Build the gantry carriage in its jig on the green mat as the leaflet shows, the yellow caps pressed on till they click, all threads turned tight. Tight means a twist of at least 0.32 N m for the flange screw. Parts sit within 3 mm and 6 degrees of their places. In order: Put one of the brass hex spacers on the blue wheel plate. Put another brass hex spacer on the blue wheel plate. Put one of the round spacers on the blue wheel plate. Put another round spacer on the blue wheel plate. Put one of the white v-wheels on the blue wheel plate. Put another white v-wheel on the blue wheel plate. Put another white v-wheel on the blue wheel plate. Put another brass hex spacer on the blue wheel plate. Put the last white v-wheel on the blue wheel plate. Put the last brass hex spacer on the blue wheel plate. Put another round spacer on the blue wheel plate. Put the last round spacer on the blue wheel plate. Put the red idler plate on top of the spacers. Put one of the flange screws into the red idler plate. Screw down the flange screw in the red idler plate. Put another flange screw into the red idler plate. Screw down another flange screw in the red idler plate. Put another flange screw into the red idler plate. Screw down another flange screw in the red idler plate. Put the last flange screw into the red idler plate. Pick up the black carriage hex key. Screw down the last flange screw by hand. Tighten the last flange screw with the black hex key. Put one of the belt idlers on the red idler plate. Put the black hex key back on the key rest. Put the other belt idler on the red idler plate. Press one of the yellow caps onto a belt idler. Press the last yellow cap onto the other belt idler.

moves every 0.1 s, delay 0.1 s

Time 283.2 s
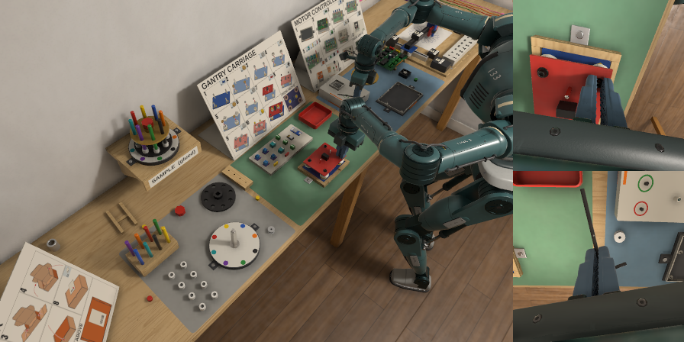C551 R591745532500600500549500587003e644687586 L573761477500600500555500416007e602690409

L500500500499558499500e500498501
L500500500499558500500
L500500500499558500500
L500500500499558500500
L500500500499557499500e500499501
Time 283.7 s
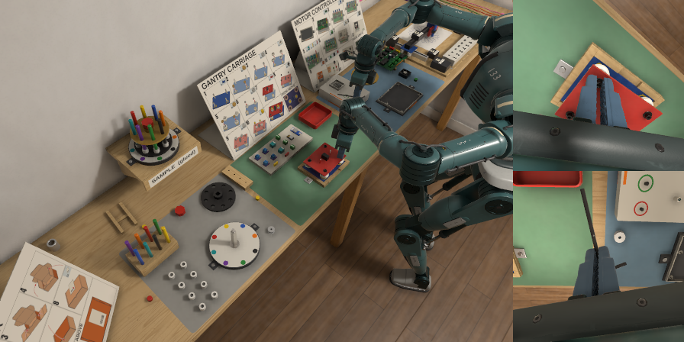C551 R591745532500600500549500587003e644687586 L573761477500600500459500409007e602691409

L500500500499557499500
L500500500499558500500
Re500501500 L500500500499558500500e500498500
L500500500499558500500
L500500500499558500500
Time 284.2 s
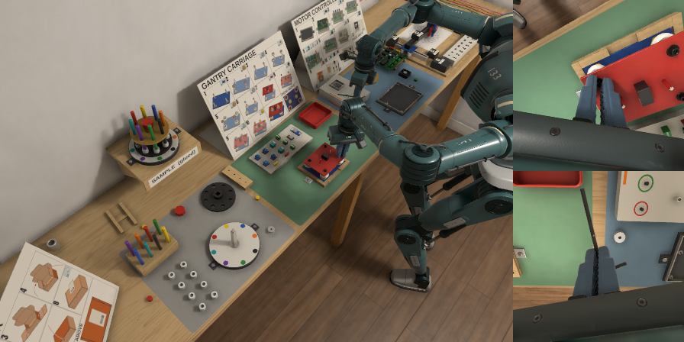C551 R591745532500600500549500587003e644687586 L573761477500600500400500507007e602690409

L500500500499558500500e501499499
Re500495499 L500500500499558499500
L500500500499558499500
L500500500499558500500
L500500500500558500500e500499500
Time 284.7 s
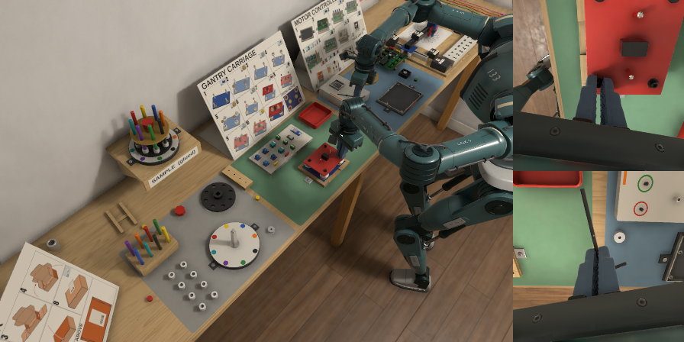C551 R591745532500600500549500587003e644685586 L573761477500600500452500588007e602690410

L500500500500557500500
L500500500499558500500
L500500500499558500500
Re500500500 L500500500499558499500e500498501
L500500500499553499500
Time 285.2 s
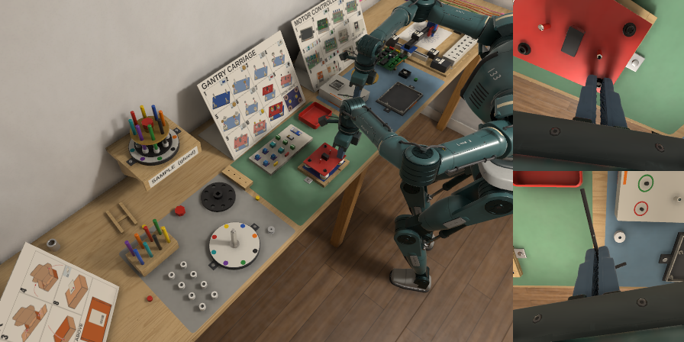C551 R591745532500600500549500587003e644685586 L573761477500600500557500582007e602691409

L500500500499533500500
L500500500500512500500
hold
hold
L500500500500477500510
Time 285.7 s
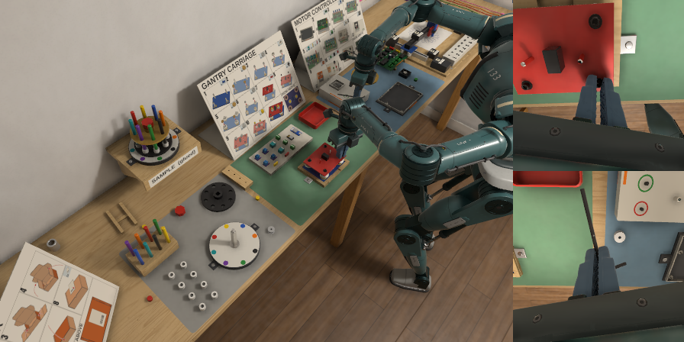C551 R591745532500600500549500587003e644685586 L573761477500600500585500553007e602691409

L500500500501455500507e500498501
L500500500501448501500
L500499500501447501500
L500500500501447500500
L500500500500448500500e500498501
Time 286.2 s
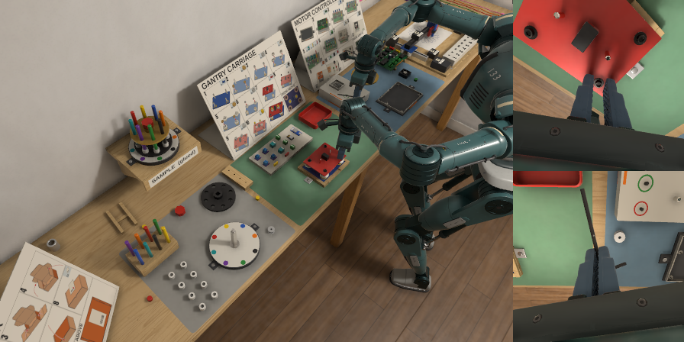C551 R591745532500600500549500587003e644685586 L573761477500600500517500599014e602691409

L500500500500448500500
L500500500501447500500
L500500500501447500500e500498501
L500500500500448500500
L500500500500448501500
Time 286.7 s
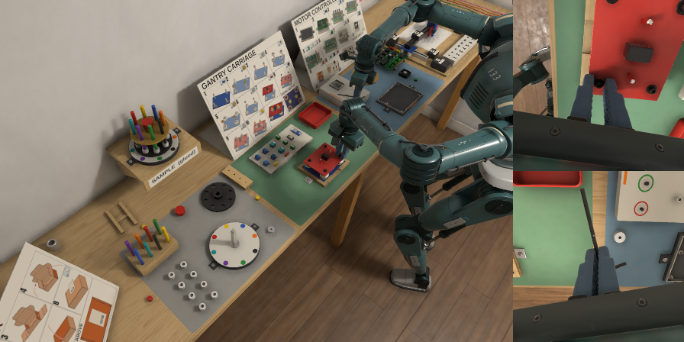C551 R591745532500600500549500587003e644685586 L573761477500600500420500560014e602690409

L500500500501447501500
L500500500501447500500e500500500
L500500500501448500500
L500500500500448500500
Re500501500 L500500500500447500500e500498501
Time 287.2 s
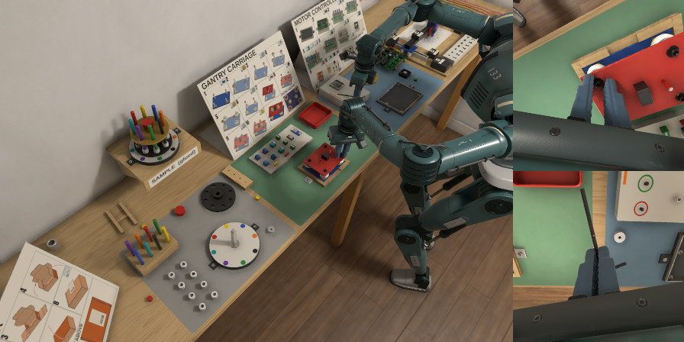C551 R591745532500600500549500587003e644685586 L573761477500600500407500464014e602691409

L500500500501447501500
L500500500501448501500
L500500500501448500500e500498501
L500500500501455500486
L500500500500492500500
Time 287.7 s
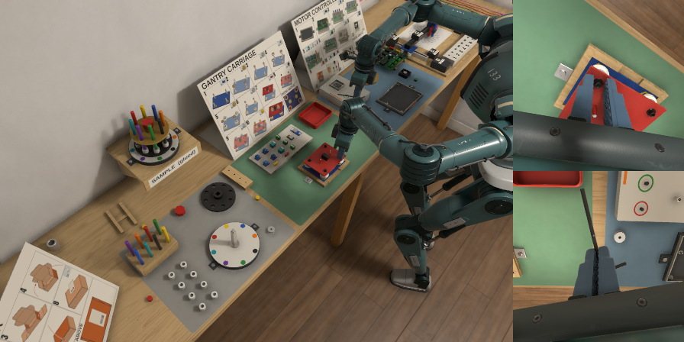C551 R591745532500600500549500587003e644685586 L573761477500600500476500403010e602690409

L500500500499532500500
L500500500499549500500
L500500500499552499500e500500500
L500500500499552499500
L500500500499553500500
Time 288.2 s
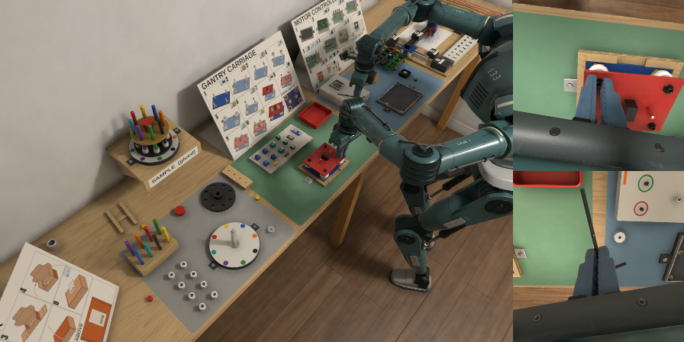C551 R591745532500600500549500587003e644685586 L573761477500600500418500442007e602691409

L500500500500553500500e501499499
L500500500499553499500
L500500500499552500500
L500500500499552500500e501498499
L500500500499553499500
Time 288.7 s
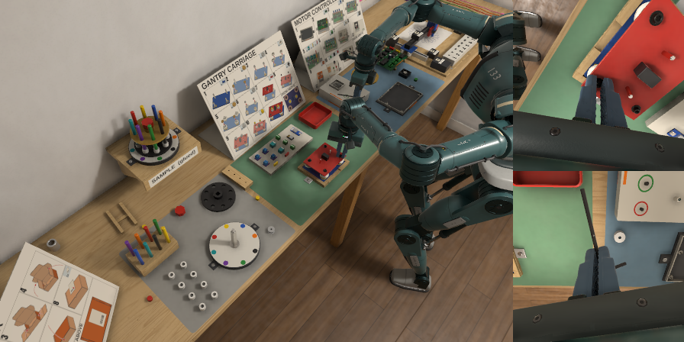C551 R591745532500600500549500587003e644685586 L573761477500600500412500548007e602690409

L500500500499553499500
L500500500500552500500
L500500500500552500500e501497500
L500500500499553500500
L500500500499553500500
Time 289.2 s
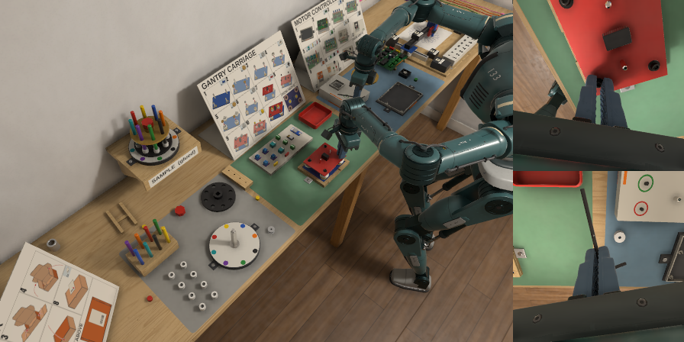C551 R591745532500600500549500587003e644685586 L573761477500600500493500600007e602690409

L500500500499552499500
L500500500499552499500e500500500
L500500500500553500500
L500500500500549500500
L500500500499530500500
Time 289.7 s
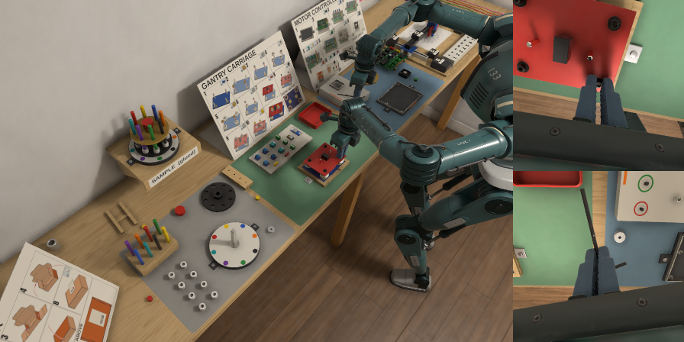C551 R591745532500600500549500587003e644685586 L573761477500600500574500567007e602691409

hold
L500500500500502500500
hold
hold
L500500500500500500510
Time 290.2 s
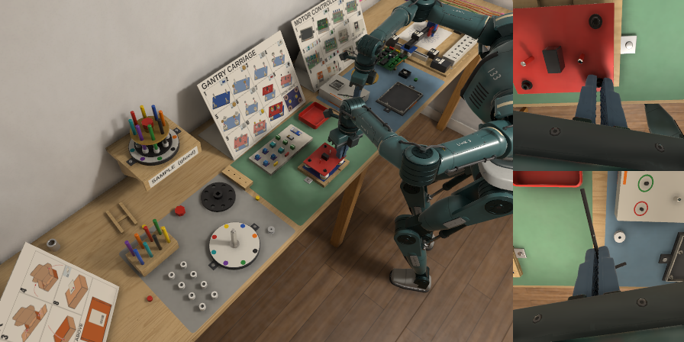C551 R591745532500600500549500587003e644685586 L573761477500600500585500553007e602691409

Re500500500 L500500500500500500508e500496501
hold
hold
L499498500500499500516
L496487498500497500500
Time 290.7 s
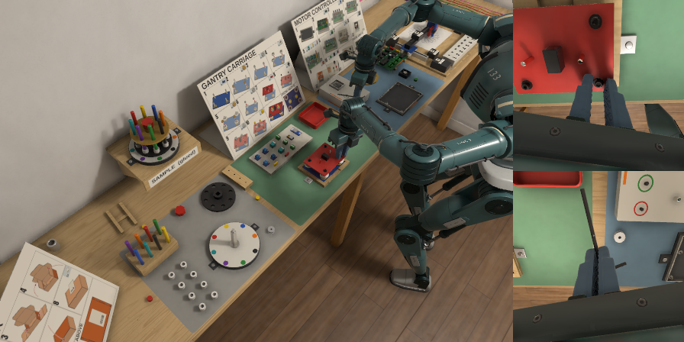C551 R591745532500600500549500587003e644685586 L573761477500600500585500553015e602690409

L489475495500494500500
L471476488500484500500
L455483480500475500500
L449487477500472500500
L450488478500473500500
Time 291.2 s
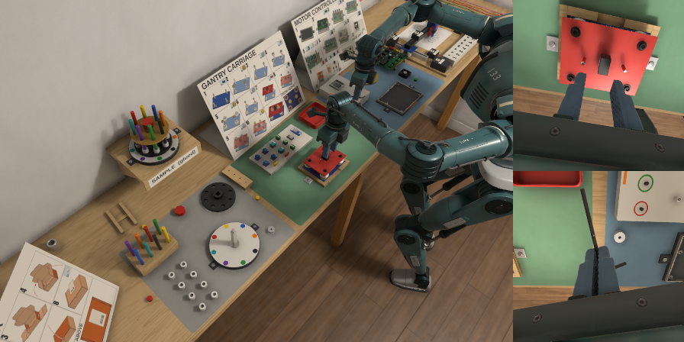C551 R591745532500600500549500587003e644685586 L558751470500600500566500575031e602687409

L461490483500478500500e496496513
Re499502500 L473493489500485501500e497494512
L486496495500492501500e498497507
L496499498
hold
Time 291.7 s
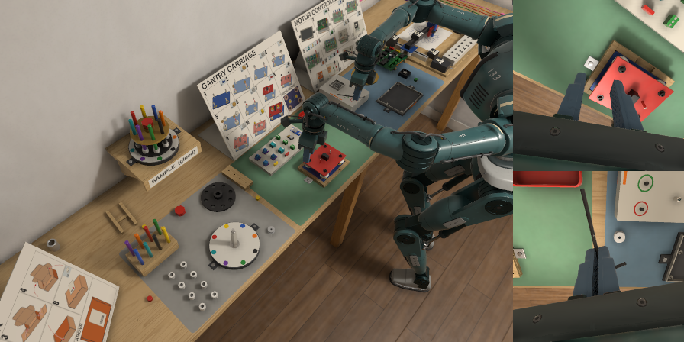C551 R591745532500600500549500587003e644686586 L543747463501600500540499592031e600686415

hold
hold
B501503500
B501507500
B502512500
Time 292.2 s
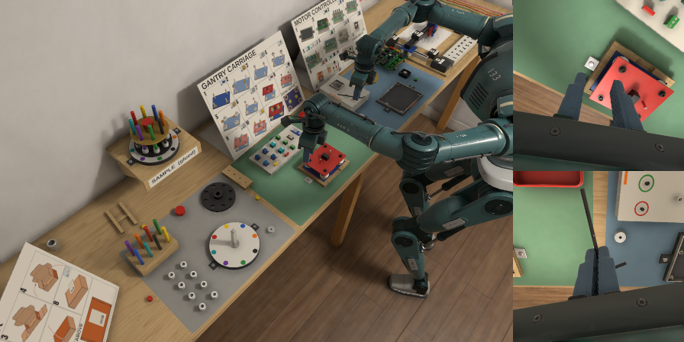C551 R591745531500600500549500587003e644686585 L542747462500600500540500591031e599686414

B503517500
B505522500
B505526500
B506529501
B506531501
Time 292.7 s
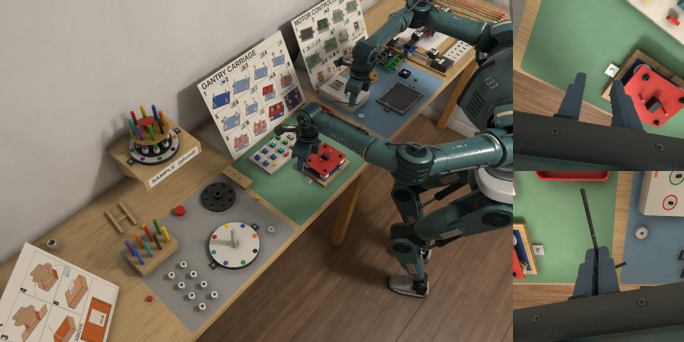C551 R585745521500600500549500587003e639686576 L536747452500600500540500591031e594686406

B507533500
B507535500
B507536500
B507536501
B507535501
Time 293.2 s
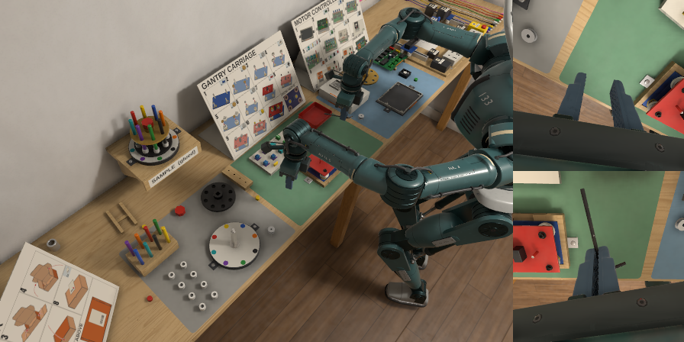C551 R575745504500600500549500587003e629686560 L527747435500600500540500592031e585686389

B507534500
B506532500
B505529500
B505525500
B505522500
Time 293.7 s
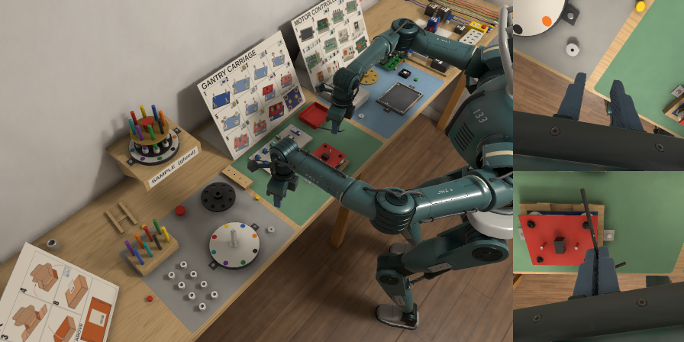C551 R566745488500600500548500588003e619686543 L518747419500600500540500592031e576686373

B504518501
B502513501
B501508500
B501504500
hold
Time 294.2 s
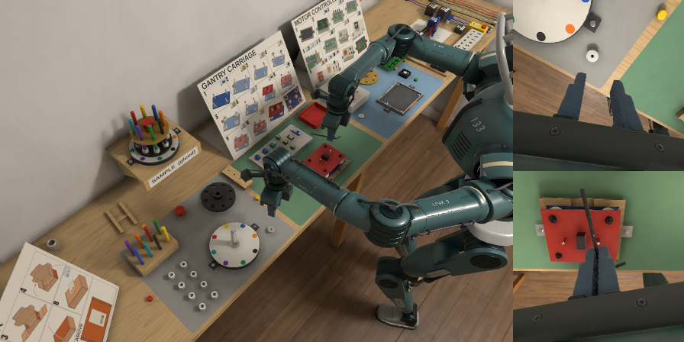C551 R562745481500600500548500588003e615686535 L514747412500600500540500592031e571686364

hold
hold
R498501507501511501500 L499513498500495500500
R494502515502523502500 L498528496500489500500
R491503522503533502500 L497536496500486500500
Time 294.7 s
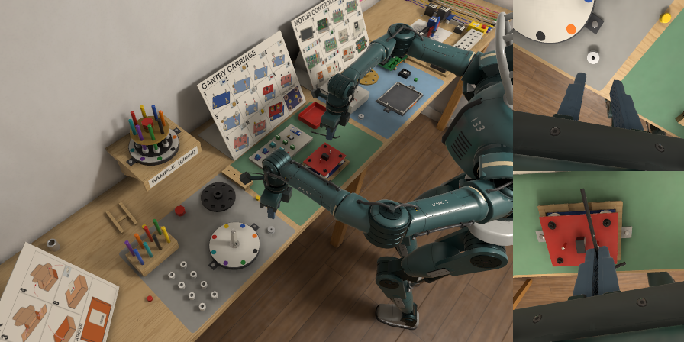C551 R561745484498600501563500578003e615685536 L513753411500600500532500595031e571689364

R490504526504540503500 L497537496500486501500
R491506527504543503500 L499536497500489501500
R492509526505544502500 L499532498500493500500e500512504
R493513524505545501500 L499525499e499509506
R494517520505545500500 L500519499500499500500e500506503
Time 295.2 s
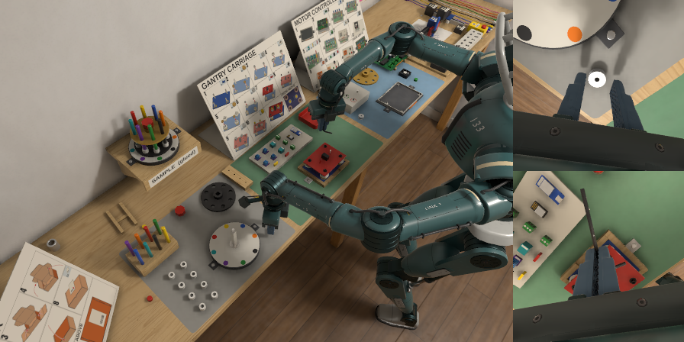C551 R556750498499599511600500507003e616686537 L512771410500600500515500599031e570697367

R496522517505544499500 L500510500e500505501
R497527513505543499500 L500502500e500501500
R498529509505539498500 L500502500e500501500
R499528504504532498500
R500518501502519499500
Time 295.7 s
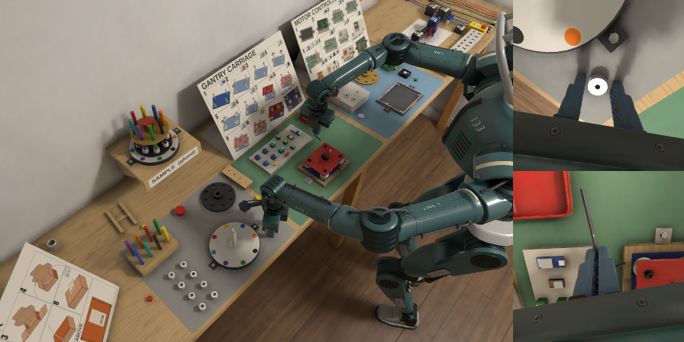C551 R554764505513598516577500436003e612694531 L512773409500600500515500599031e570698367

hold
R500500500
hold
R500501500
R502505502499500501500
R504510504497500502500
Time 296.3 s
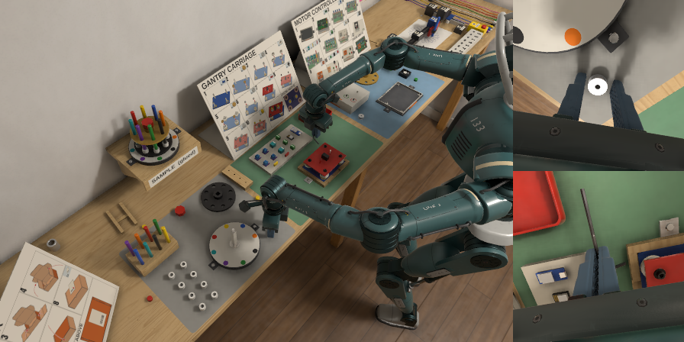C551 R554765505514598515574500432003e612695531 L512773409500600500515500599031e570698367

R505511505497500503500
R505510504497500503500
R504506501
R503501498
R503498497
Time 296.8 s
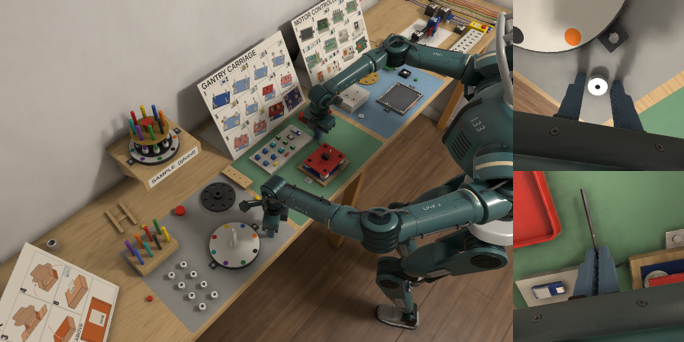C551 R557770507510599511574500432003e615697537 L512773409500600500515500599031e570698367

R503497497
R503496497
R503496497
R503496496
R504496496
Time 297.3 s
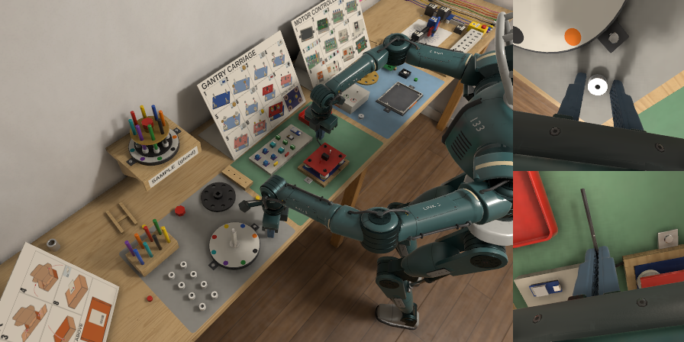C551 R558768506509599511573501432003e616696538 L512773409500600500515500599031e570698367

R504497495
R504498495
R504498495
R504498495
R504499495
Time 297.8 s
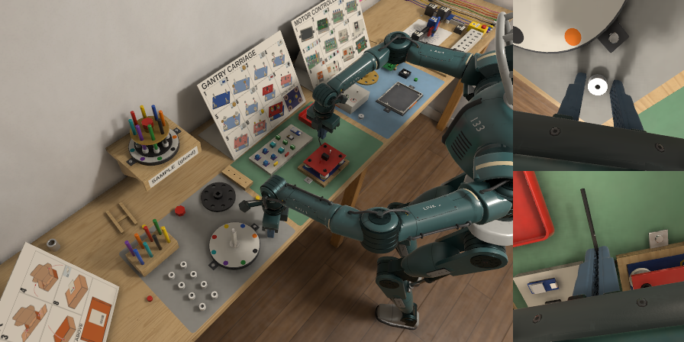C551 R560766504509599511573501432004e616694538 L512773409500600500515500599031e570698367

R504500495
R504500495
R504501496
R503501496
R503501496
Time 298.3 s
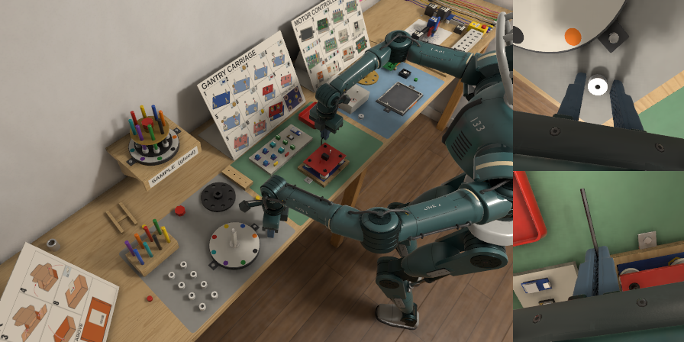C551 R562765502510599511574500432003e617694539 L512773409500600500515500599031e570698367

R501501498
R498499501
R496486503
R496470502
R502460488501500499500
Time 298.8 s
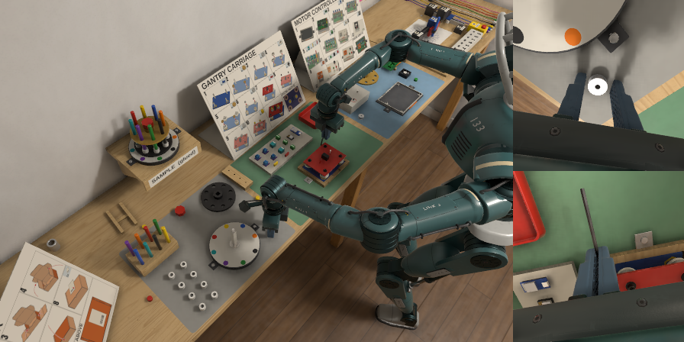C551 R562763502510599511574500432003e617693539 L512773409500600500515500599031e570698367

R510461475502500498500
R512481470502500498500
R510503474502500498500
R506508485
hold
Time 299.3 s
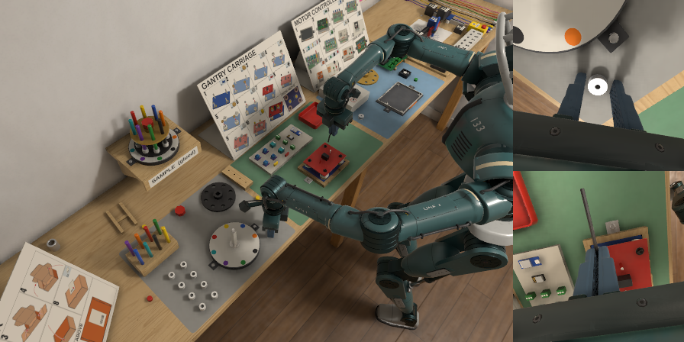C551 R567750490512598514574500432003e614686534 L512773409500600500515500599031e570698367

R500501500
hold
hold
hold
R494504506
R490507510
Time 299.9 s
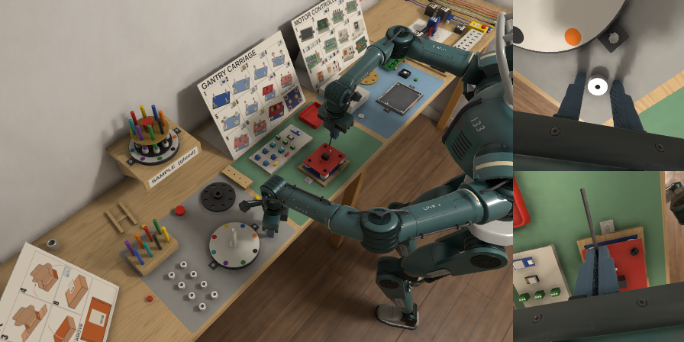C551 R567751490512598514574500432003e614686534 L512773409500600500515500599031e570698367

R493507507
R497506502
R499506500
R499506500
hold
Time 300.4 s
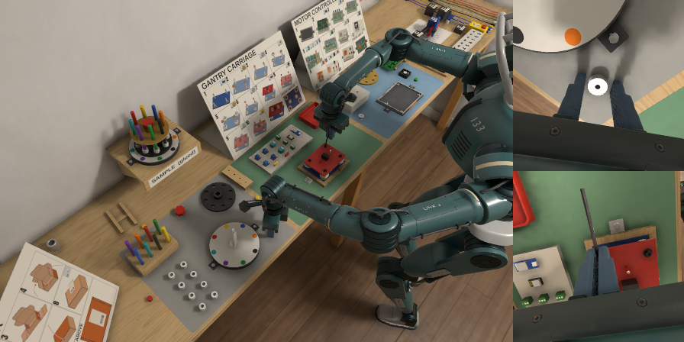C551 R564754492512598514574500432003e614688534 L512773409500600500515500599031e570698367

hold
R502503497500523500500
R504502494500543500500
R503502495500532500500
hold
R500501500
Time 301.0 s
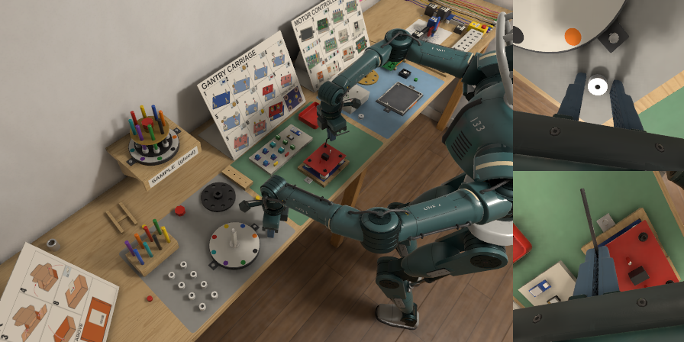C551 R566755490516598507540500408003e614690534 L512773409500600500515500599031e570698367

hold
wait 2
R500501497500516499500e501497500
R501501495500529499500
R501501496500521500500
hold
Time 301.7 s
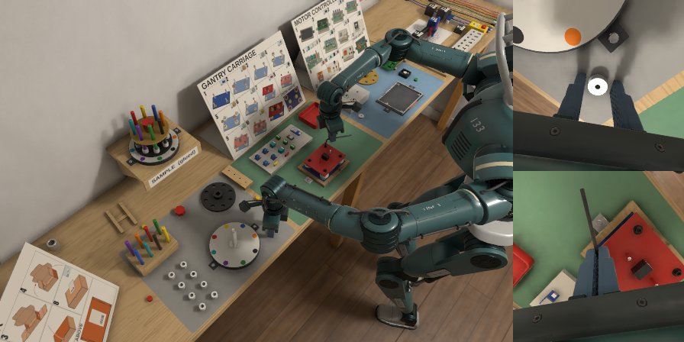C551 R566755489518598503516500401003e614689534 L512773409500600500515500599031e570698367

hold
hold
R500501497500516500500
R500501494500529500500
R499501496500522500500
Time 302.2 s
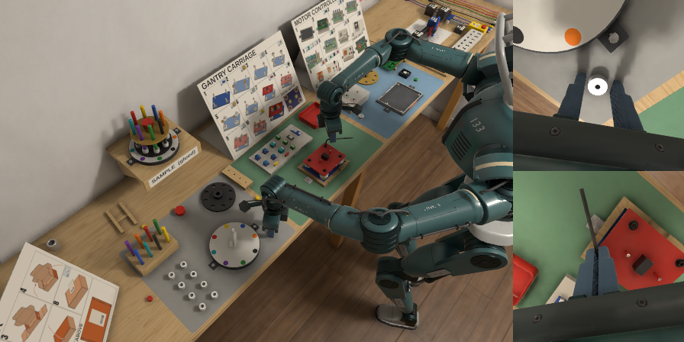C551 R566755488518598500498500400003e614689535 L512773409500600500515500599031e570698367

hold
hold
R499501498500511501500
R499501496500520501500
R499501497500515501500
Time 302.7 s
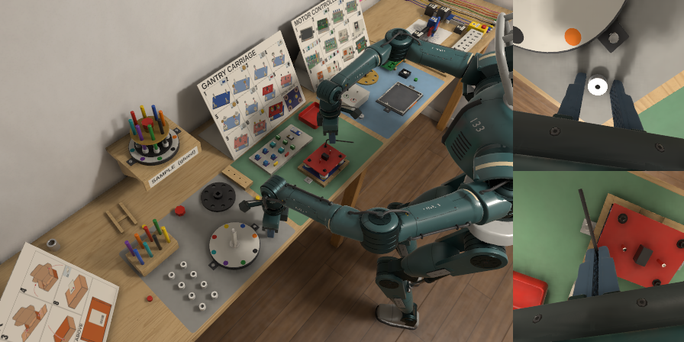C551 R566755487519598497481501402003e614690535 L512773409500600500515500599031e570698367

hold
hold
R500501501499488500500
R501501503499476500500
R501500503500483500500
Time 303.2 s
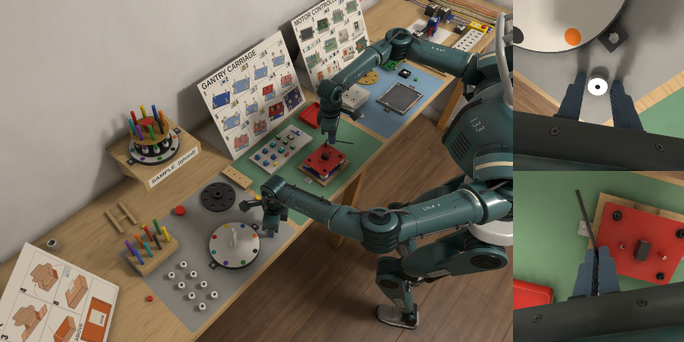C551 R566755487518598497483500401003e614690535 L512773409500600500515500599031e570698367

hold
R500498501
R500496501500500500500
hold
hold
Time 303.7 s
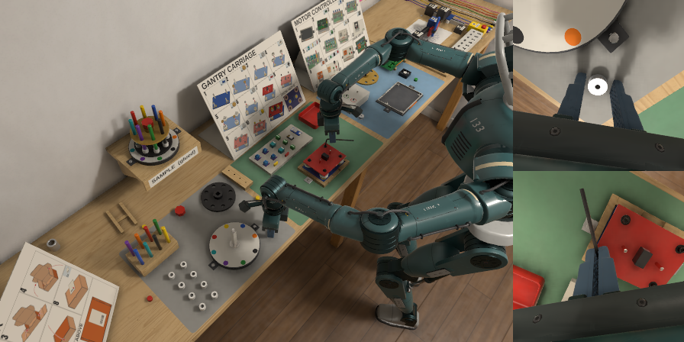C551 R566754488518598499493500400003e614689535 L512773409500600500515500599031e570698367

hold
R499490498500496500500
R499480495500489500500
R498483482500477499500
R497492469500466499500
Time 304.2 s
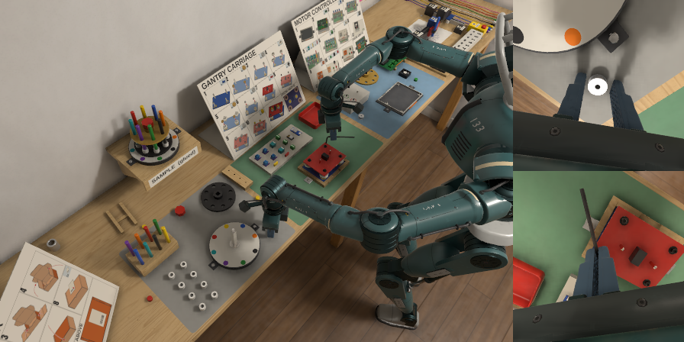C551 R566748486518598501505500400003e613686532 L512773409500600500515500599031e570698367

R496497462500461499500
R496501463500461499500
R497508473500468500500
R498513484500477500500
R499510493500488500500
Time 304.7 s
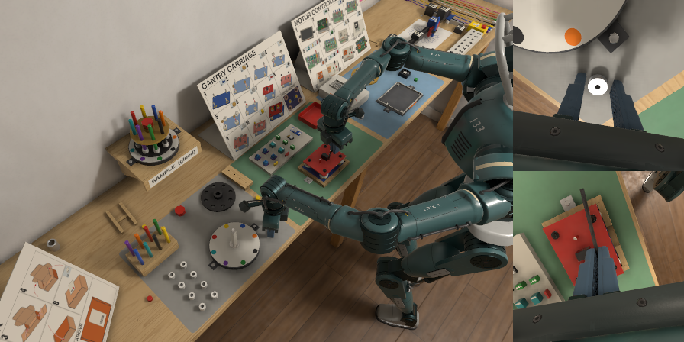C551 R564749469515598513566500425003e606687516 L512773409500600500515500599031e570698367

R499504498500496500500
hold
hold
R494503495
R489505490
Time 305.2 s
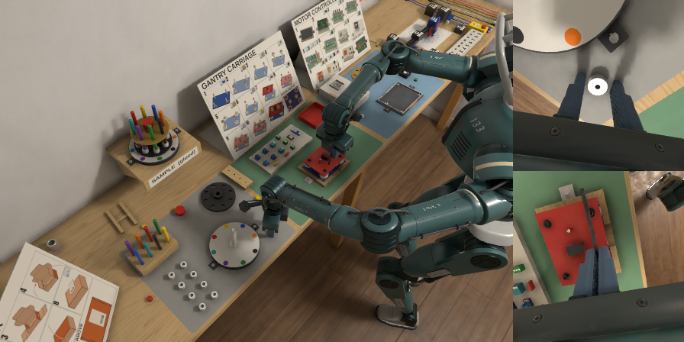C551 R564751467514598514571500430003e606688514 L512773409500600500515500599031e570698367

R491506492
R496506497
R499506500
R500506500
hold
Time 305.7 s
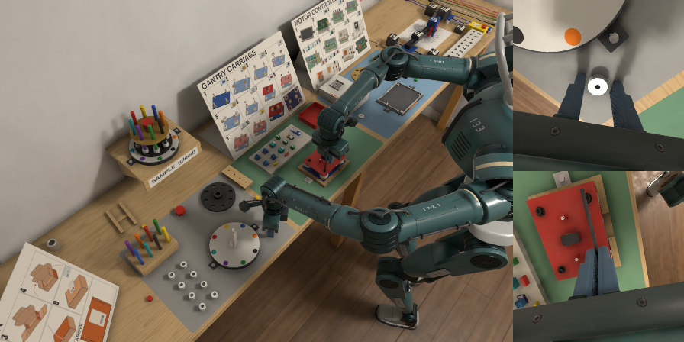C551 R561754465514598514571500430003e605690510 L512773409500600500515500599031e570698367

hold
R502503497500523500500
R504503494500543500500
R503502495500531499500
R500502498500511499500
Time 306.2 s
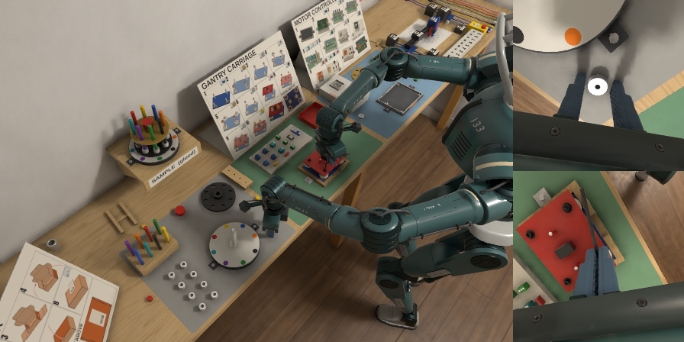C551 R562754463518598507538500408003e605691511 L512773409500600500515500599031e570698367

hold
R500502500
hold
R500502499500504500500
R501502496500523500500
R501502493500540500500
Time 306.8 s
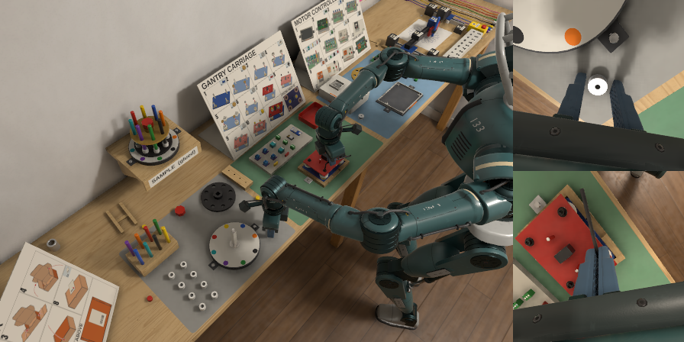C551 R562754463519598507534500406003e605691511 L512773409500600500515500599031e570698367

R501502495500530500500
R500501498500511500500
hold
hold
R499501497500516499500
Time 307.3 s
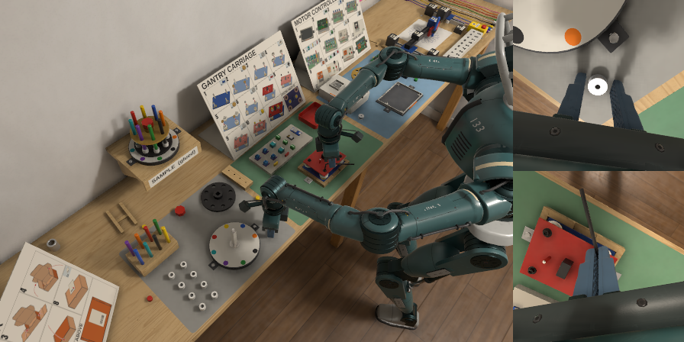C551 R563754461519598499496500400003e606692513 L512773409500600500515500599031e570698367

R499502495500529499500
R499502497500521500500
R499502499500509500500
hold
hold
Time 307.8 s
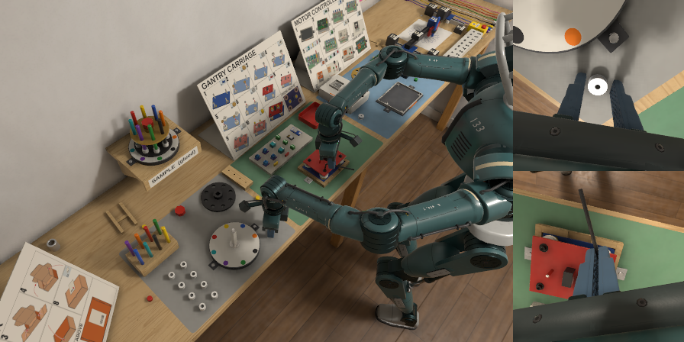C551 R562755459518598494469500405003e606692515 L512773409500600500515500599031e570698367

R499502498500511499500
R498502497500519499500
R499502498500514499500
hold
R499501499499503500500
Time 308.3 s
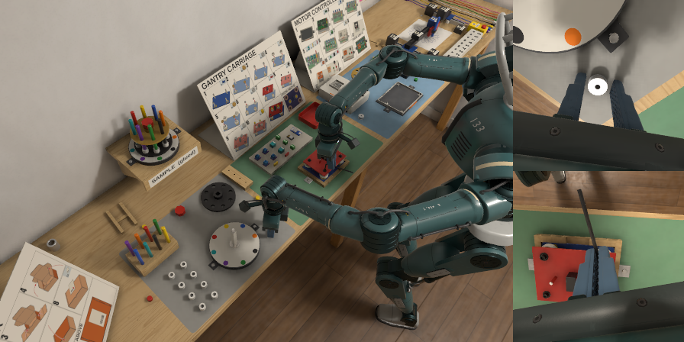C551 R562755458518598491454500411004e606692515 L512773409500600500515500599031e570698367

hold
hold
R498501499500508500500
R498501498500513500500
R498501498500510500500
